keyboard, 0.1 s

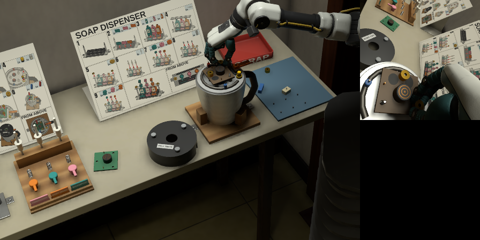R 39 1148 1413, 1 100 1, -100 1 -3, 6, tips 17 37 124, 25 55 125, 6 60 125, -10 41 57, -22 41 52. Base. Camera 2150, -5 70 71, 100 7 0

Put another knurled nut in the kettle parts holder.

> r2 q4 x6 thumb 0 -2 0 index 0 2 0 middle 0 3 1
